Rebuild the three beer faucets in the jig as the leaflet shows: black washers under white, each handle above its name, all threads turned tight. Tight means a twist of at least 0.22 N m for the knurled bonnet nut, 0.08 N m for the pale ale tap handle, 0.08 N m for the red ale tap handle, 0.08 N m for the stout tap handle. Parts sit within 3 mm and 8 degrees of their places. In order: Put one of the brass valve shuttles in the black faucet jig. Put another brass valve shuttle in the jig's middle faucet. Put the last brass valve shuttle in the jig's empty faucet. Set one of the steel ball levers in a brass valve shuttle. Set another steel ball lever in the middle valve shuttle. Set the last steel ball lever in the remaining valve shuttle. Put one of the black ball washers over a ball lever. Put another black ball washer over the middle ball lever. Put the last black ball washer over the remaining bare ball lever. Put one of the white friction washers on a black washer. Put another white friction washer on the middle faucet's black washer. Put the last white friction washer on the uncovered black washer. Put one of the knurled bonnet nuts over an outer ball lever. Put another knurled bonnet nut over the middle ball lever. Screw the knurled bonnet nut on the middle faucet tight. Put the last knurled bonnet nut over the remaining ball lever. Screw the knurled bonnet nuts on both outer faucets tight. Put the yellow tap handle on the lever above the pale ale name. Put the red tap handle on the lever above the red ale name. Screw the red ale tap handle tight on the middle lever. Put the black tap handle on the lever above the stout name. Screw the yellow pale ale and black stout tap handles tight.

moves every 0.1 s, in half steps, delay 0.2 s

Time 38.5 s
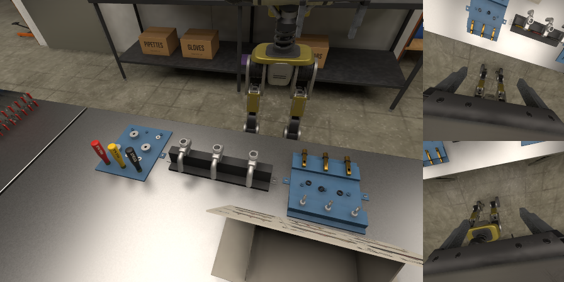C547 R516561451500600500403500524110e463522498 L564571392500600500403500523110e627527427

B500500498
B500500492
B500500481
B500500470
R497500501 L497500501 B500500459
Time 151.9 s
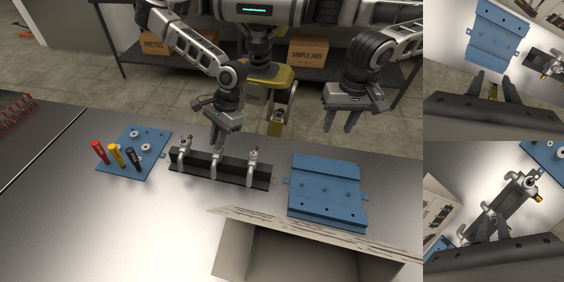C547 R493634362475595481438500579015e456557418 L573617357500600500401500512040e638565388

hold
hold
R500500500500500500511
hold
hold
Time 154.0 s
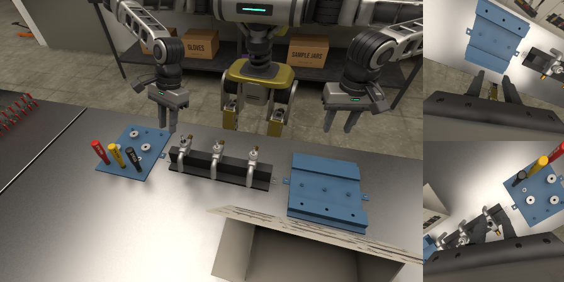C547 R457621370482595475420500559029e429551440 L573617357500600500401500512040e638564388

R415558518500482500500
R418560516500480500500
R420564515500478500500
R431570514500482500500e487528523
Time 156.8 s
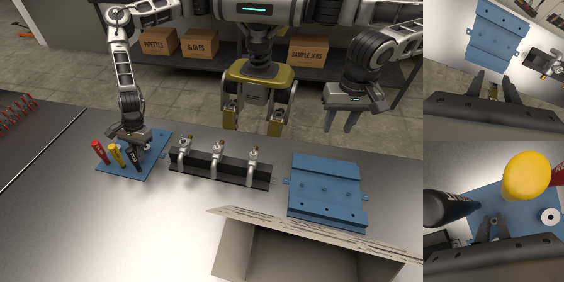C547 R422663376488595471407500537016e417574453 L573617357500600500401500512040e638564388

hold
R500484500
R503464499
R509440497
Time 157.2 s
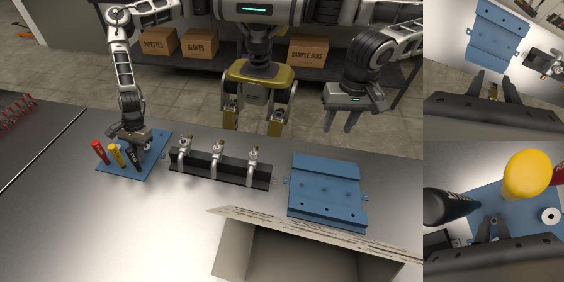C547 R422662377488595471407500537016e417574453 L573617357500600500401500512040e638564388

R520426498
R535422496500506500500
R550428493501514498500e507460490
R562436490503524499500e516460474
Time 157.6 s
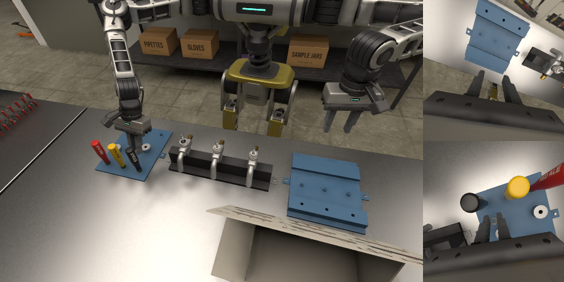C547 R425649376488595471407500538016e416568456 L573617357500600500401500512040e638564388

R570444490502530501500e524462461
R579450489500532500500e528468458
R583456488500532500500
R588460487500530500500
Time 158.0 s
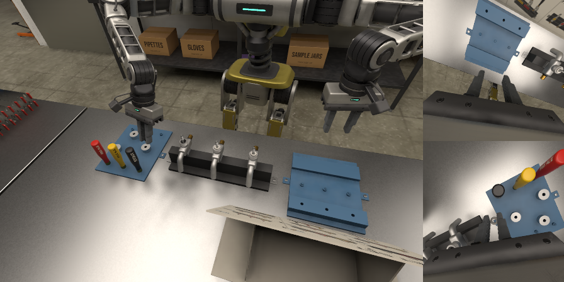C547 R439635374483595474416500554016e419560451 L573617357500600500401500512040e638565388

R586462487500530500500
R576470490500530500500
R561478492500526500500
R544494495500514500500
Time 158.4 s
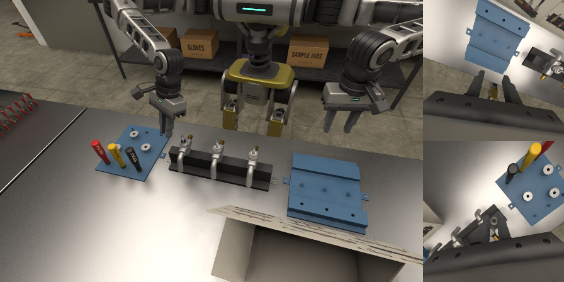C547 R456627372478595478429500570016e428554440 L573617357500600500401500512040e638564388

R528504496501506498500
R513508498
hold
hold
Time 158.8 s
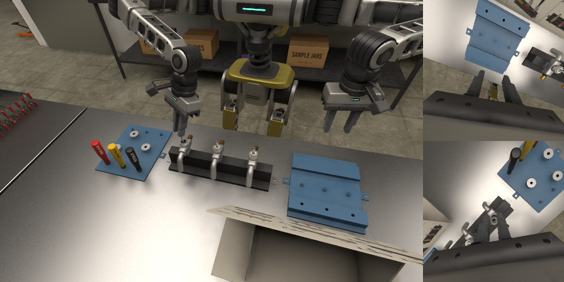C547 R467625370476595481439500579016e434553433 L573617357500600500401500512040e638564388

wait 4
R500506500
R500512500
R500514500
R500512500
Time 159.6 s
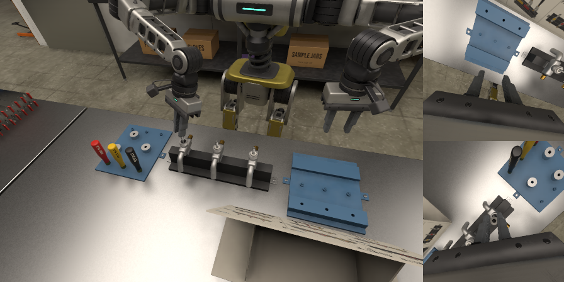C547 R467626370476595481439500579016e434554433 L573617357500600500401500512040e638564388

hold
R500502500
hold
hold
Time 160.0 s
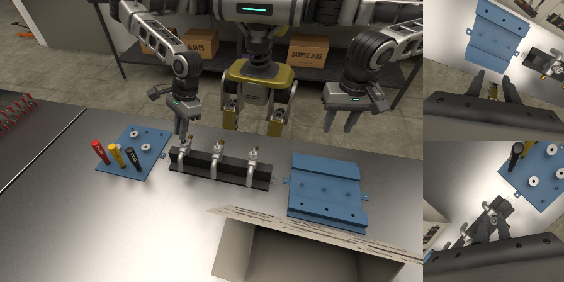C547 R467628370476595481439500579016e434555433 L573617357500600500401500512040e638564388

R500510500
R500520500
R500524500
R500522500
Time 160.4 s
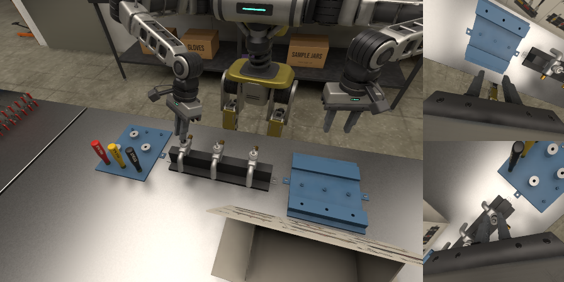C547 R467630370476595481439500579016e434555432 L573617357500600500401500512040e638564388

R500518500
R500512500499500502500
hold
hold
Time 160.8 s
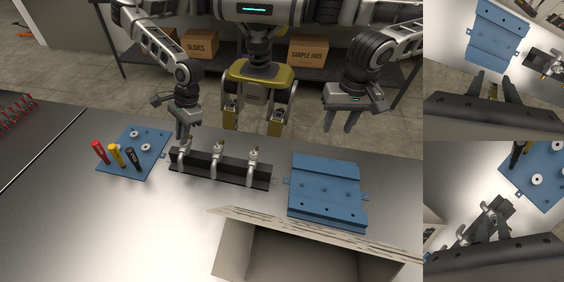C547 R467634370476595481439500579016e435558432 L573617357500600500401500512040e638564388

hold
R500500500500500500510
hold
hold
hold
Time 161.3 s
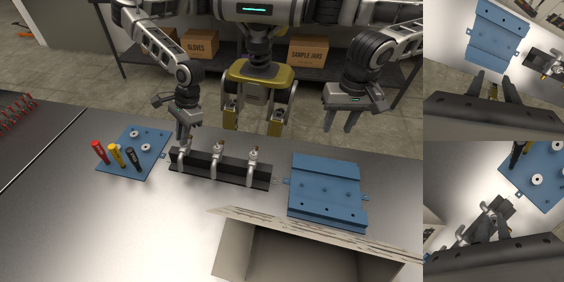C547 R467635370475595481439500579017e435558431 L573617357500600500401500512040e638564388

R500490500
R500472500
R490456505501500498520
R471448514e478468531
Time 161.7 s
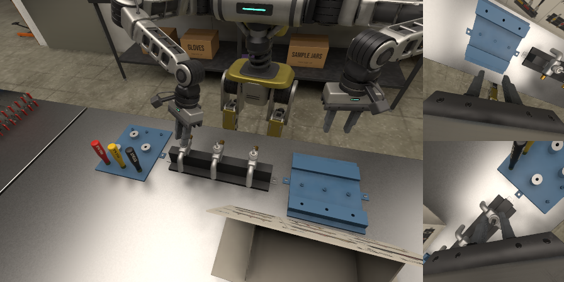C547 R467634370475595481439500579026e435558431 L573617357500600500401500512040e638564388

R444454525504500493500
R422468537513500485500
R409486545517500480500
R406498546517500480500
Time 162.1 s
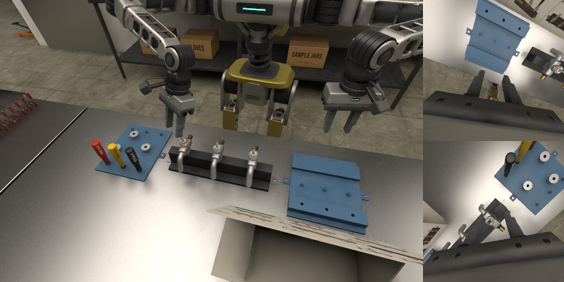C547 R460624373478596482438500579046e430552438 L573617357500600500401500512040e638564388

R411518544517500480500
R419542540517500480500
R431568533513500485500
R449588524507500492500e488534517
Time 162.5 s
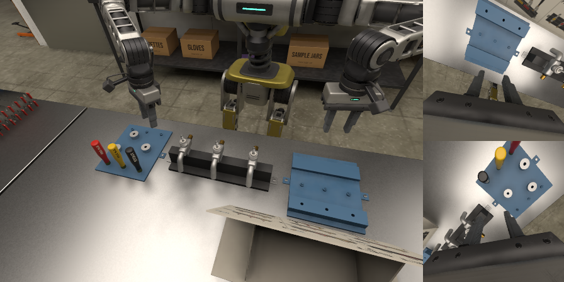C547 R441623383493600494438500579046e419556452 L573617357500600500401500512040e638564388

R466598515
R481598509
R490584505
R495562503
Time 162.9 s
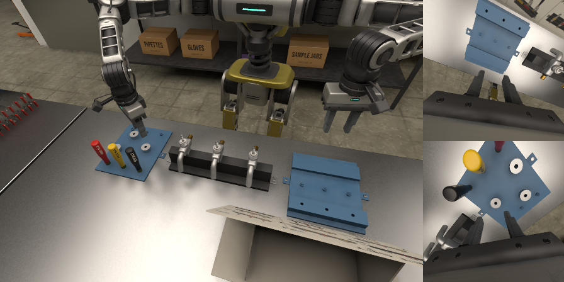C547 R429641389501600501438500579046e416564456 L573617357500600500401500512040e638565388

R500536500
R501514498
R500502500
hold
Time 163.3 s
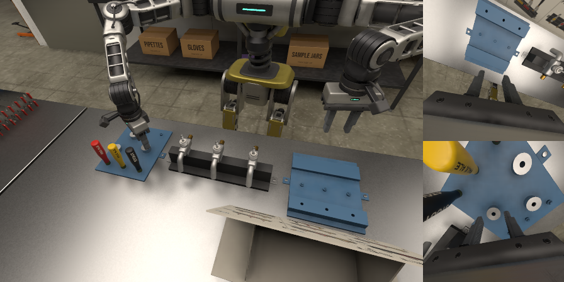C547 R427655389500600500438500579046e417571454 L573617357500600500401500512040e638565388

hold
hold
R500500500
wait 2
R500510500
R500520500
R500528500
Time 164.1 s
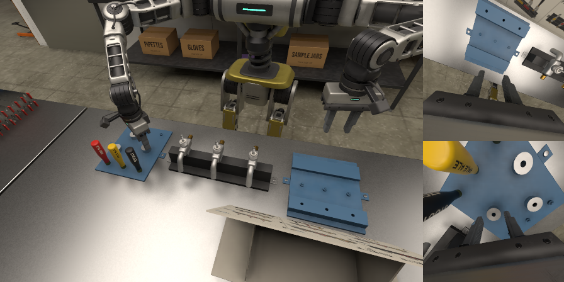C547 R427656389500600500438500579046e417571454 L573617357500600500401500512040e638565388

R500530500
R500524500
R500516500
hold
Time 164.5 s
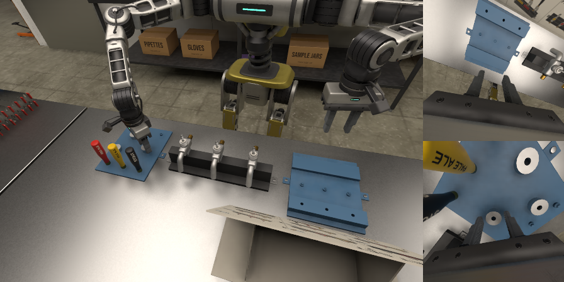C547 R427661389500600500438500579046e417574453 L573617357500600500401500512040e638565388

R500502500
R500500500499500502460
R500500500499500502460
R500498500500500500460
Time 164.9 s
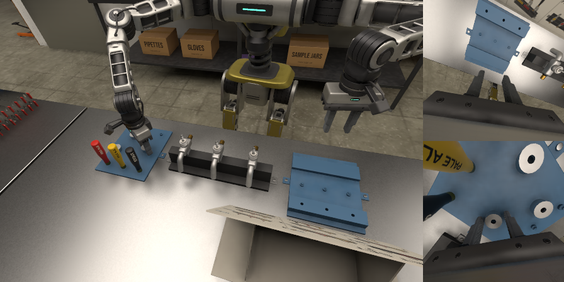C547 R427663389500600500438500579046e418575453 L573617357500600500401500512040e638565388

R500498500500500500490
R498500499500500500490
R500500500500500500490
hold
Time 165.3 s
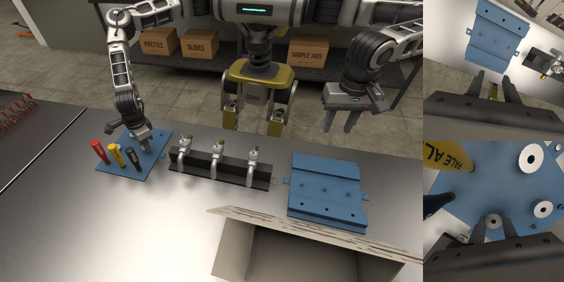C547 R427663389500600500438500579033e418575453 L573617357500600500401500512040e638565388

hold
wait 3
R501480498
R503458499
R509432497
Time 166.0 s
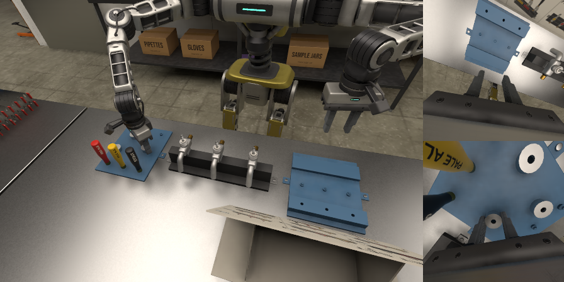C547 R427663389500600500438500579033e418575453 L573617357500600500401500512040e638565388

R521414492
R538406486e504454495
R554410481e511452485
R568422475
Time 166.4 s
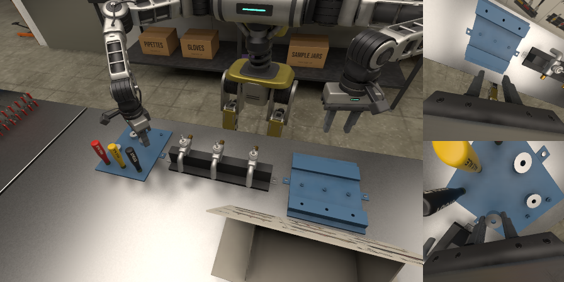C547 R430649388499600500438500579033e417569454 L573617357500600500401500512040e638565388

R580434472
R587444468
R592454466
R595462464
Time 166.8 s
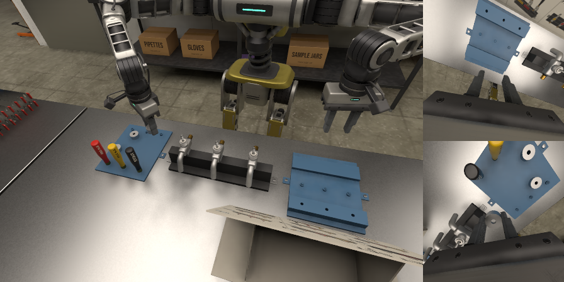C547 R444632383499600500438499579033e420560449 L573617357500600500401500512040e638565388

R597470465e548480446
R599476464e555482444
R602480462e561488444
R602482462e567492445
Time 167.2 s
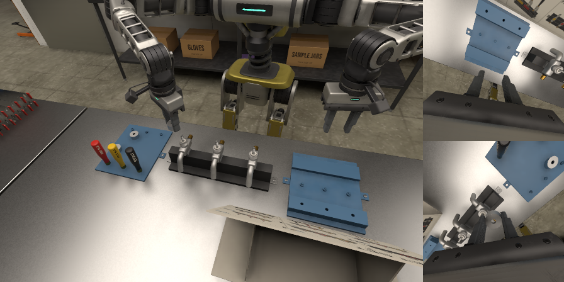C547 R464623376499600500438499579033e430555437 L573617357500600500401500512040e638565388

R602482462
R601482464498500499500
R601484464
R602490462
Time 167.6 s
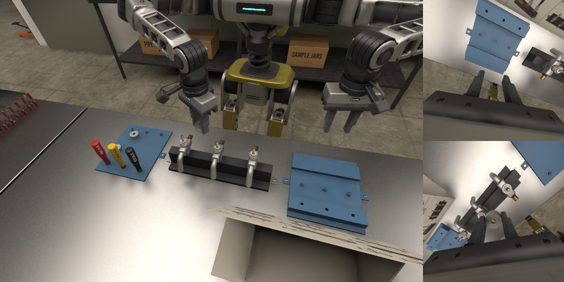C547 R486619368499600501438499579033e445553425 L573617357500600500401500512040e638564388

R599498464
R592512466
R580528470
R550538480
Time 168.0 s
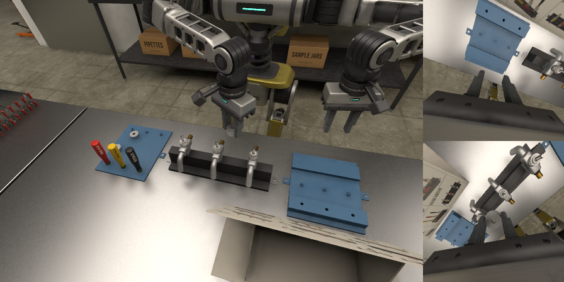C547 R509617360499600500438499579033e464555416 L573617357500600500401500512040e638564388

R522536490
R505522497
hold
hold
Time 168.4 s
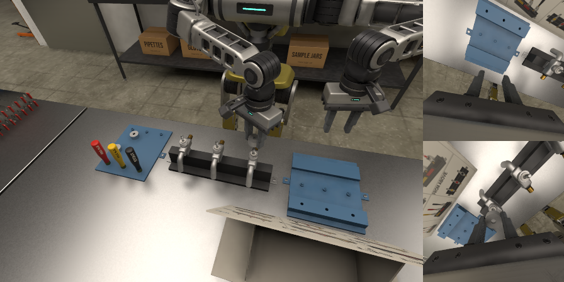C547 R521624355499600500438500579033e477561412 L573617357500600500401500512040e638564388

hold
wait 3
R498508499
R499518497
R501520498
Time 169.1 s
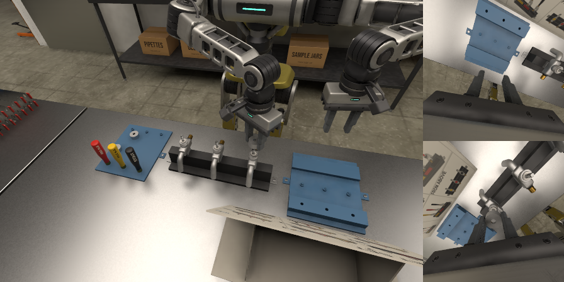C547 R521625355500600500438500579033e477561412 L573617357500600500401500512040e638564388

R502516501
R500508500
hold
R500500500
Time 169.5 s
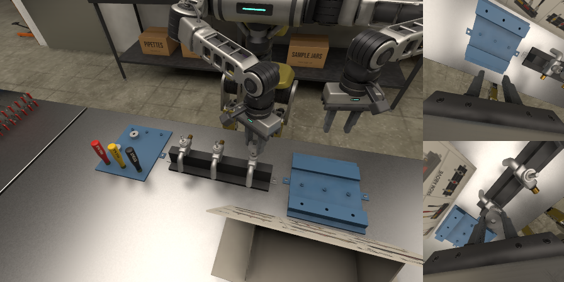C547 R521629355500600500438500579033e477563412 L573617357500600500401500512040e638564388

hold
R499502502
R500512500
R500522500
R500526500
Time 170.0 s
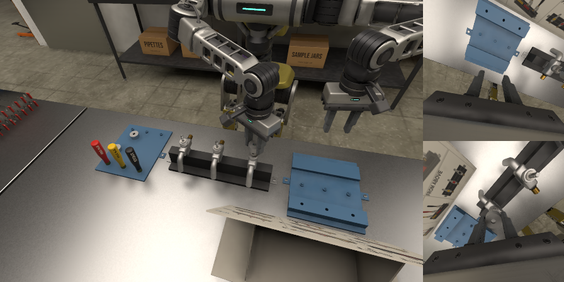C547 R521629355500600500438500579033e477564412 L573617357500600500401500512040e638564388

R500526500
R500520500
R500514500
hold
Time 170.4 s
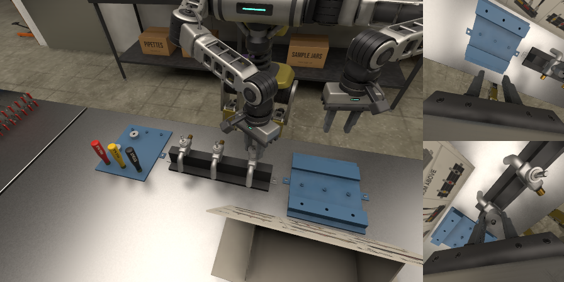C547 R521635355500600500438500579033e478566412 L573617357500600500401500512040e638564388

hold
hold
R500500500500500500510
hold
hold
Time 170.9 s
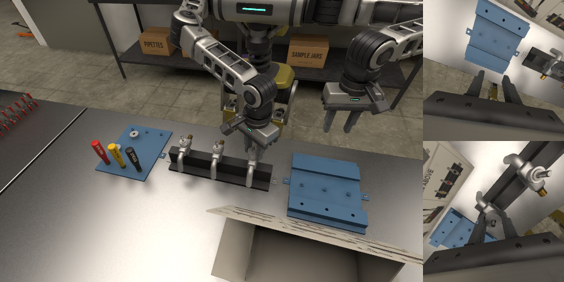C547 R521636355500600500438500579033e478568412 L573617357500600500401500512040e638564388

hold
R500490500
R500474500
R493458502
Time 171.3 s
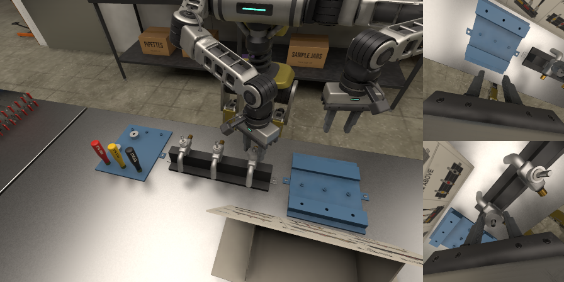C547 R521636355500600500438500579043e478568412 L573617357500600500401500512040e638564388

R483448507
R461452519501498498503
R433468534501494498500e418462521
R414486542500490500500
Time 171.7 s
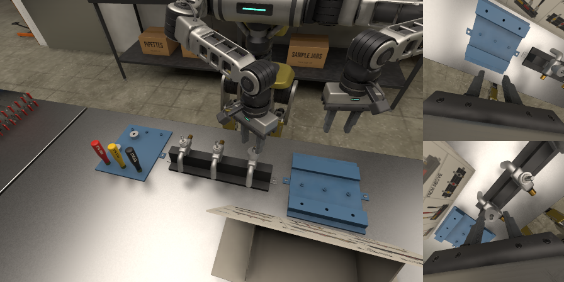C547 R518627356500600500438500579044e475563412 L573617357500600500401500512040e638564388

R404500546500490500500
R404506546502490501500
R404508546502490501500
R404508546502492501500
